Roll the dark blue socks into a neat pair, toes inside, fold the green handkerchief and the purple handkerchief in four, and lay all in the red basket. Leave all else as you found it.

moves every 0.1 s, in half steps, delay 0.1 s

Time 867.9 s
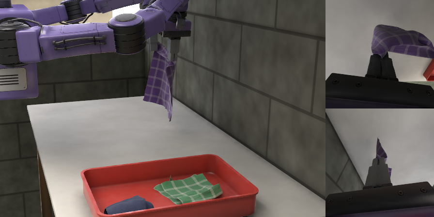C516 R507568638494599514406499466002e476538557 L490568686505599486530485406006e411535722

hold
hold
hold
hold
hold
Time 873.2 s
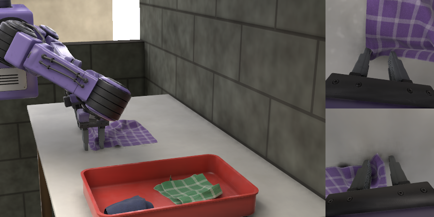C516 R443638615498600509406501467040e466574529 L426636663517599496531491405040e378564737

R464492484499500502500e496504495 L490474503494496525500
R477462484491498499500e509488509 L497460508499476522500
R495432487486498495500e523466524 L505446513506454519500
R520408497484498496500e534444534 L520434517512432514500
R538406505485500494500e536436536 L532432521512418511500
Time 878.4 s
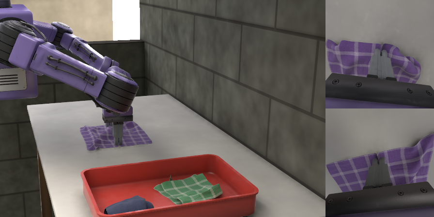C516 R462638626500600500403500474002e470573544 L449638674500600500597500526002e394560733

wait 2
R500478500 L500478500
R500450500e508478496 L500450500499498502500
R501410498e516454494 L502410501
R500382497e520440492 L498382499
R493364490e521428491 L490366493
R482362480500498500500 L477364484499498502500
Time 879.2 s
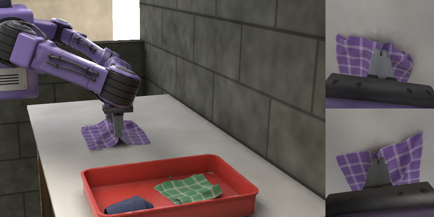C516 R462628626500600500403500474002e472568543 L449628674500600500596500527002e393555734

R465374463497494508500 L457374464497496508500e498442506
R449392444495492514500 L435392446496492516500
R434412428493490520500 L415412429495490521500
R427430420492490521500e492456443 L408430422494490523500
R434448428493490520500 L415448429496490519500
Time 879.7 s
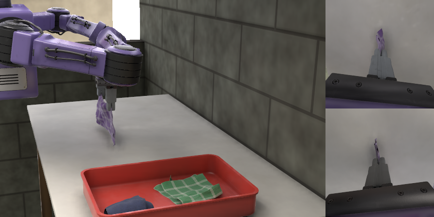C516 R456605619496600499404495471002e474554537 L441605667495600498595505530002e393544735

R446462442494492515500 L432462444496492516500
R467478464 L456476466
R483488483498498506500
hold
hold
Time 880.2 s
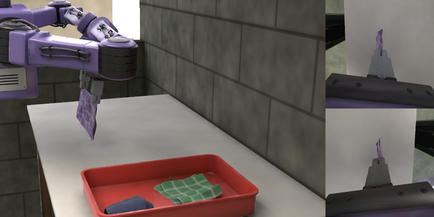C516 R446597609487599495407486467002e473549530 L429597657486599495593515534002e396538733

hold
hold
hold
hold
hold
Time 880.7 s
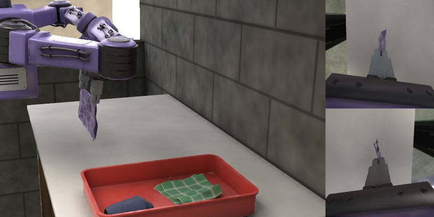C516 R446597608486599495407485467002e472549529 L429597657486599494593515534002e396538733

hold
hold
hold
hold
hold
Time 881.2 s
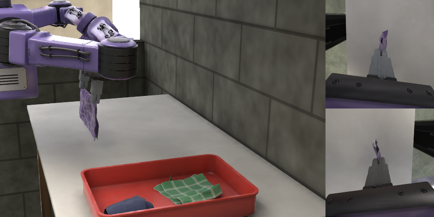C516 R446597608486599495407485467002e472549529 L429597657486599494593515534002e396538733

hold
R516524504498500503500 L516522504500502503500e510522497
R536548511497500508500 L537548510498502506500
R560578519493500517500 L560576519496502516500
R577594526491500526500e499564532 L580594525491500526500
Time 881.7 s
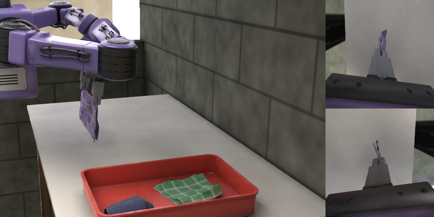C516 R448600609485599495407484467002e473551530 L430600657485599494593516533002e398540733

R589604530489500532500 L589602530489500532500
R595606532488500533500 L594606533488500533500e555564458
R597604533488500533500 L598604536488500533500e560568447
R599600534488500533500 L599602537488500533500e563568437
R603594535489500536500 L604596537487500535500e575564416
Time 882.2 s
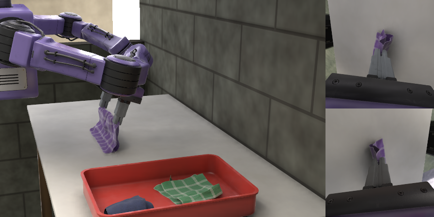C516 R464618615466593487412463469002e473562538 L447618663465593488588537531002e407551727

R605586536489500536500 L604588537487500535500e581558398
R597568533489500532500 L596568534488500531500e575550392
R579548527493500524500 L579548527491500523500
R550526519495500514500 L552526517495500514500
hold
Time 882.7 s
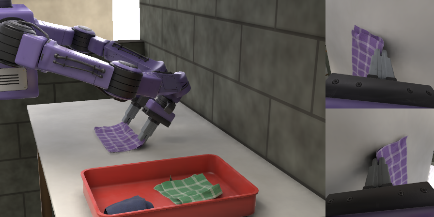C516 R483634621445581480423442473002e472569561 L466634670445581481577558527002e421562709

R509502504 L510502503499500502500
hold
hold
L500500500
hold
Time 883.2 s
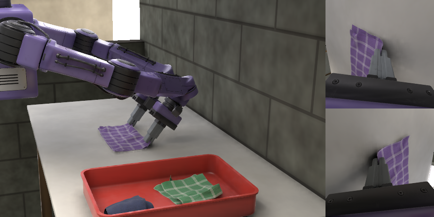C516 R486635622443580479425440473002e471569568 L469635671443580480575560527002e424563703

R500498500500500500518 L498500499500500500518
hold
L499500502
R500500497
hold
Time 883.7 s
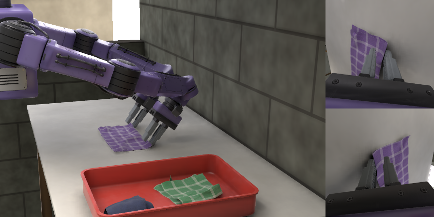C516 R486635622443580479425440473020e471569568 L469635671443580480575560527020e424563703

L499498502
R503498500 L503496502
R515484506 L515482506
R525466513501500498500 L526466509501500498500
R521448512506500485500 L523448506506500485500
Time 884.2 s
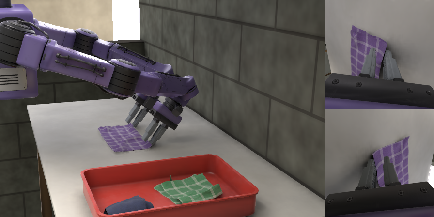C516 R487635622443580479425440473020e471569568 L469635671443580480575560527020e424563703

R505436506512500469500e521470426 L506436502512500469500
R484422496518500451500e524466374 L482422494518500451500e439440609
R462410488523500437500e518464355 L463410486521500436500e415436621
R453400483525500431500e507460360 L454402482523500430500e410436615
R448400483525500431500 L450400481523500430500e415438591
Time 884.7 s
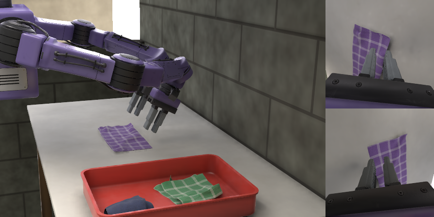C516 R488623623461591486414458469020e474563555 L470623672460591487585542531020e418554715

R454414485522500442500 L456412483518500441500
R464432489517500456500 L463430486514500453500
R476456493511500471500 L477456491508500471500
hold
hold
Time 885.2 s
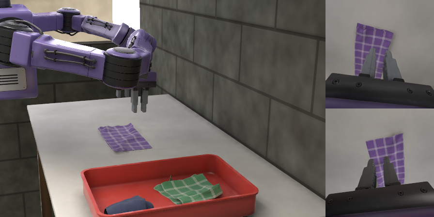C516 R479607620497600499406497466020e474556537 L462607668498600499594502534020e405544728

hold
hold
hold
R495504507500514500540 L496496509
R491510516500532500540 L493496520
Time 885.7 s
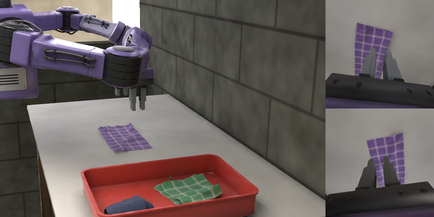C516 R479606620500600500406500466020e474555536 L462606668500600500594501534020e404543729

R483516530500556500540e506498529 L489492536
R476522540499576502516e508498537 L484492550
R472524546499590502500e509494546 L481490558
R468526548500596500500e508492550 L477490563
R469526549500598500500e508490547 L477490563
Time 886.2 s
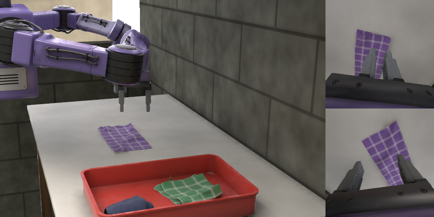C516 R476609625499600500400499501074e475554541 L460605675500600500594501534020e399543732

R469526549500600500500e506490553 L477488563
R469528549500600500500e504494552 L477488563
R472528546500600500500e503494551 L477488563
R474532543500600500500e502494546 L477490563
R475534539500598500500e500496544 L479490561
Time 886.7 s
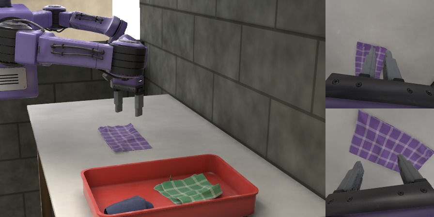C516 R470614635500600500421500561074e476553551 L455603687500600499594500534020e388543737

R477542535500582500500e498506540 L483490552
R479552532500562500500 L486492540
R484568526500538500500 L493496524
R489580519 L496498512
R493586510e490548515
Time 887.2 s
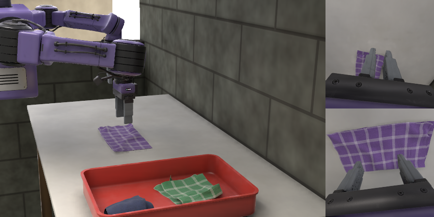C516 R466621641499600500460500592074e476554559 L452601696500600499594501534020e380542740

R498584503e489550509
R498568499e490544503
R498550499
R500528500
hold
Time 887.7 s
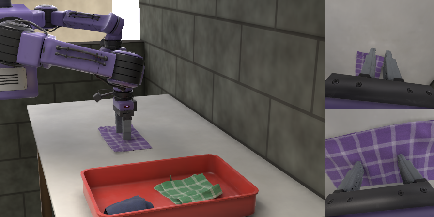C516 R465637643499600500465500594074e474562562 L452601697499600500594501534020e380543740

R500508500500500500497
R500508500500500500490
hold
R500508497500500500509
hold
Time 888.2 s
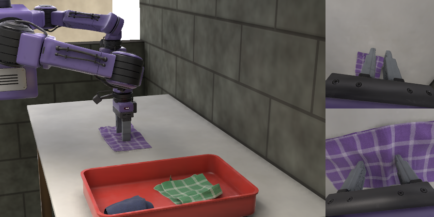C516 R465638643500600500465500594065e474562562 L452601697500600500594501534020e380543740

hold
hold
R500508497499500502490
R500508497499500502490
R501508498499500502490
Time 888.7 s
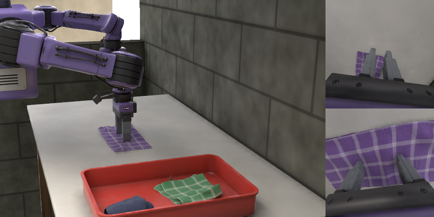C516 R465638643500600500465500594072e474562562 L452601697500600500594501534020e380543740

R501508498500500500490
R501508498500500500490
R500508497500500500490
R500508497500500500490
R500508497499500502490
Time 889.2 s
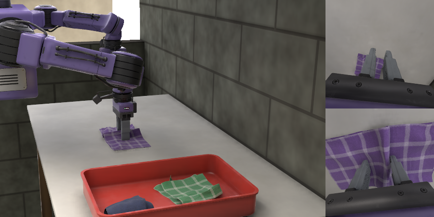C516 R465638643500600500465500594045e474562562 L452601697500600500594501534020e380543740

R500508497499500502490
R500508500499500502490
R500508500500500500490
R501508498500500500490
R500508497500500500490
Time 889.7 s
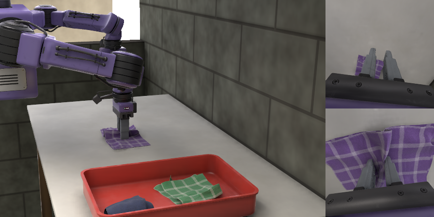C516 R465638643500600500465500594016e474562562 L452601697500600500594501534020e380543740

R500508497499500502492
R500508497499500502493
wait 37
R500500500500500500500
hold
hold
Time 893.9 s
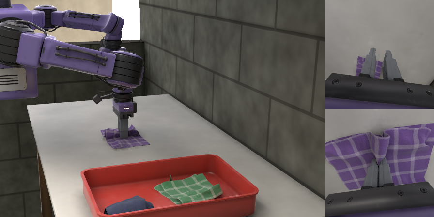C516 R465638643500600500465500594006e474562562 L452601697500600500594501534020e380543740

R501500498500500500495
R500500500
hold
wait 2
R500500500500500500511
hold
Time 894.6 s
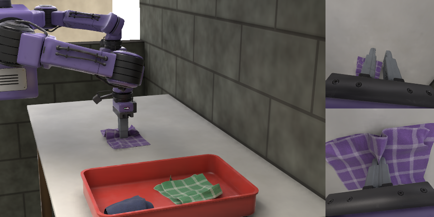C516 R465638643500600500465500594002e474562562 L452601697499600500594501534020e380543740

hold
hold
R500500500500500500495
hold
R500500500500500500495
R500500500500500500497
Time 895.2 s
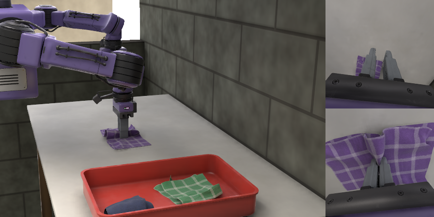C516 R465638643500600500465500594007e474562562 L452601697499600500594501534020e380543740

hold
hold
R500500500500500500497
hold
hold
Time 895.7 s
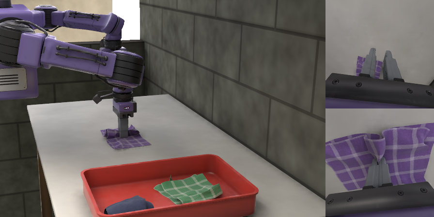C516 R465638643500600500465500594002e474562562 L452601697499600500594501534020e380543740

hold
R500504497514500505500
R500506497527500510500
R501504496546500518500e492540401
R500500497560500523500
R498496499572500527500
R498488499576500528500e459554365
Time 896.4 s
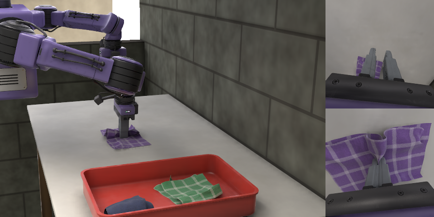C516 R465638643493598518466481592002e473565551 L452601697500600499594501534020e380543740

R498470499575500526500e452548375
R501450498571500524500
R504432498558500519500
R504430498542500513500
R503446500
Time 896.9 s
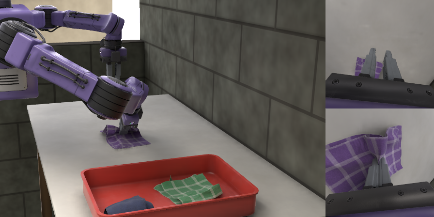C516 R465632643477577559473436572002e466573529 L452601697499600500594501534020e380543740

hold
hold
hold
hold
hold
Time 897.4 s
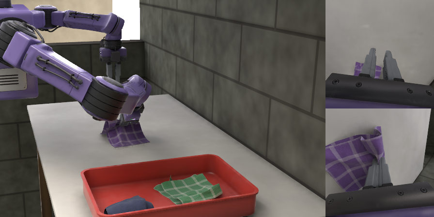C516 R465625643475570567475428565002e465572525 L452601697499600500594501534020e380543740

R502474494
R504446488e500480483
R506410475e499464467
R505392459e494454454
R504398429502500501500e479446430
R501416400e458446408
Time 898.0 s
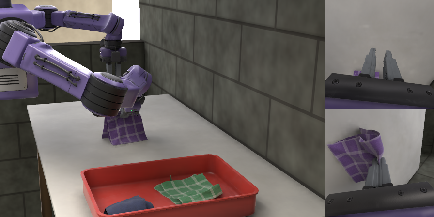C516 R466614640475570567475429565002e465568521 L452601697499600500594501534020e380543740

R498442376500502503500e436446393
R496462362e418446387
R495476356e406444391
R495482356
R494486353500500500500
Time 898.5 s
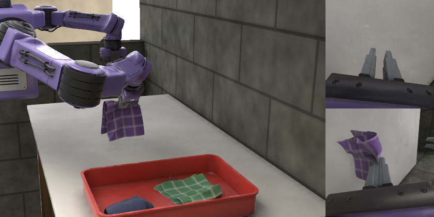C516 R466602618476569568476428565002e453557501 L452601697499600500594501534020e380543740

R494486353
R494486353
R494486353
R497484360500500503500
R496486372
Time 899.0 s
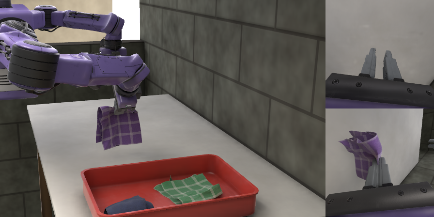C516 R466599590476570568476428565002e431544486 L452601697499600500594501534020e380543740

R497490397
R498492424500502500500
R498496454
L500500500
hold
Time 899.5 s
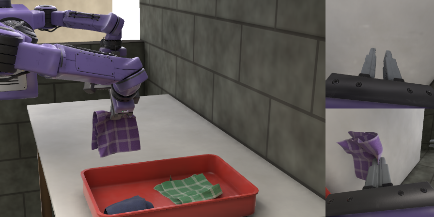C516 R465597571476569568477428565002e416537482 L452601697499600500594501534020e380543740

hold
hold
hold
hold
hold
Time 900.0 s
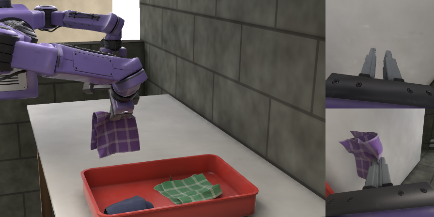C516 R465597570476570568477428566002e415536482 L452601697499600500594501534020e380543740

hold
hold
hold
hold
hold
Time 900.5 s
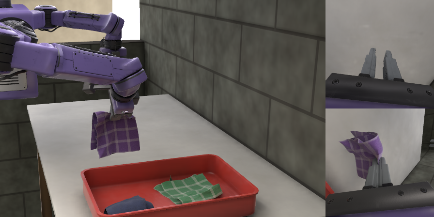C516 R465597570476570568477428566002e415536482 L452601697499600500594501534020e380543740

R509510477498500499500e499492502
R518522451496498499500e497488500
R529538415492498497500
R536548391488498496500
R541558377486500495500
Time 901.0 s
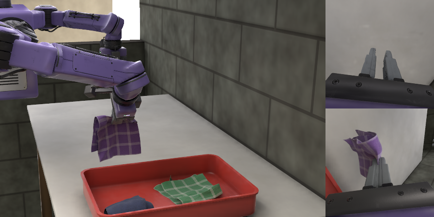C516 R467600565476571567477429567002e415535482 L452601697500600500594501534020e380543740

R541566374484500496500
R541574381484500496500
R536578391482500494500
R534584401480500493500
R530586406480500493500
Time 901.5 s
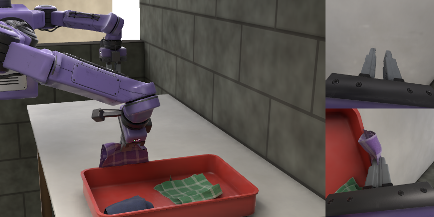C516 R475612542478577560474436573002e415536482 L452601697500600500594501534020e380543740

R530586411480500493500
R529582412480500493500
R529572415480500493500
R527562421483500493500
R524550429485500494500
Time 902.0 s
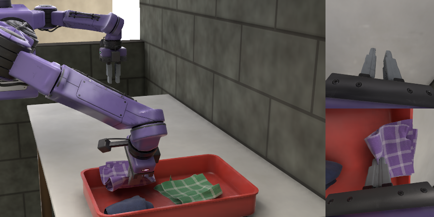C516 R481628525482585550472447580002e420539482 L452601697500600500594501534020e380543740

R521540439488500496500
R513526458
R507514476
hold
R501502496498500499500
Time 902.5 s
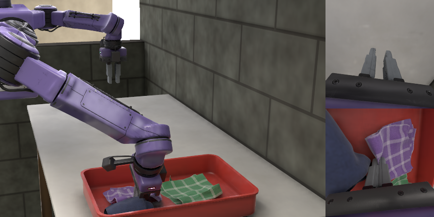C516 R485635514484588544471453583002e424541483 L452601697500600500594501534020e380543740

hold
hold
R500500500
hold
R500500500500500500517
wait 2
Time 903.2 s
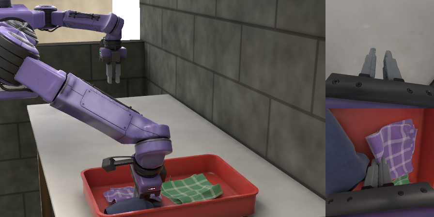C516 R485635513484589544470454584018e423541483 L452601697499600500594501534020e380543740

R498502499
hold
R506492492
R522474484498500499500
R535446486491500496500
R539418501479500492500
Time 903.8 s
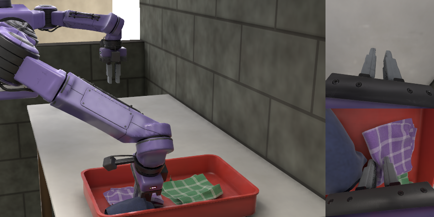C516 R487634512484589543470454584019e423541483 L452601697499600500594501534020e380543740

R533400523465500487500e474472496
R524390542453500483500e475468497
R517390552448500483500
R512392555448500483500
R511406550454500485500
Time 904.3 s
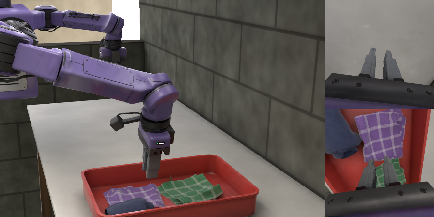C516 R492615517493598520467479592019e420537482 L452601697499600500594501534020e380543740

R509424539463500486500
R506450526475500490500
R504472515
hold
hold
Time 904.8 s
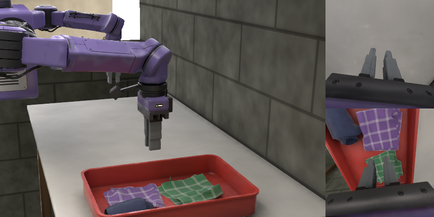C516 R493603524501600500466500594019e421536483 L452601697499600500594501534020e380543740

hold
R497498498500500500540 L498500499501500498540
R480490486502500501540 L490494497501500498540
R461478469502500501540 L480488493500500500540
R434462448502500501534 L468478489500500500540
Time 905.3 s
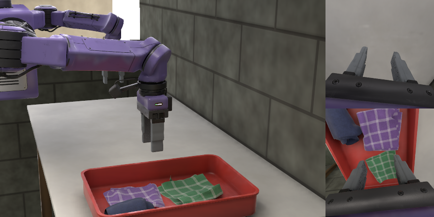C516 R493602523501600500466500594072e420536483 L451601696500600500594500534062e380543740

R416450432 L457472484500502500532
R406444422 L450470484
R404444424 L450470484
R416452435500502503500e391462518 L458474487
R435462451 L468480489
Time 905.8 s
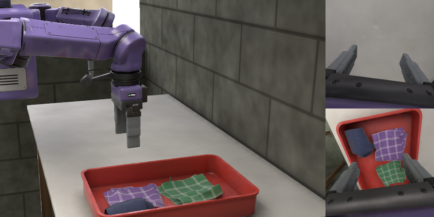C516 R477592510501600500466500594093e400528482 L443596694500600500594500533094e374541741

R461478469 L480488493
R480488483
hold
hold
hold
